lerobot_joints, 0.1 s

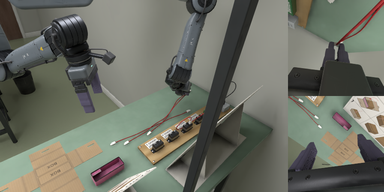R joints 17 -4 -53 108 28 -115 137, 375 78 338, 10 14 -99, 95 -32 5, 94. L joints 47 62 -119 89 -63 -40 91, 116 569 89, -33 59 -74, -71 -67 -22, 11. Torso joints 754. Base. Camera 878 81 708, -76 25 -60, 29 96 2
{"right_j1.pos": 16.9, "right_j2.pos": -4.4, "right_j3.pos": -52.6, "right_j4.pos": 108.1, "right_j5.pos": 27.7, "right_j6.pos": -114.6, "right_j7.pos": 136.8, "right_grip.pos": 100, "left_j1.pos": 46.7, "left_j2.pos": 61.7, "left_j3.pos": -119.2, "left_j4.pos": 89.3, "left_j5.pos": -63.5, "left_j6.pos": -39.9, "left_j7.pos": 90.8, "left_grip.pos": 11, "t1.pos": 753.8, "forward.pos": 0.0, "left.pos": 0.0, "turn_left.pos": 0.0}

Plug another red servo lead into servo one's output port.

{"right_j1.pos": 16.9, "right_j2.pos": -4.4, "right_j3.pos": -52.7, "right_j4.pos": 108.1, "right_j5.pos": 27.7, "right_j6.pos": -114.6, "right_j7.pos": 136.8, "right_grip.pos": 100, "left_j1.pos": 48.5, "left_j2.pos": 67.3, "left_j3.pos": -117.0, "left_j4.pos": 95.5, "left_j5.pos": -60.0, "left_j6.pos": -40.2, "left_j7.pos": 93.0, "left_grip.pos": 0, "t1.pos": 753.8, "forward.pos": 0.0, "left.pos": 0.0, "turn_left.pos": 0.0}
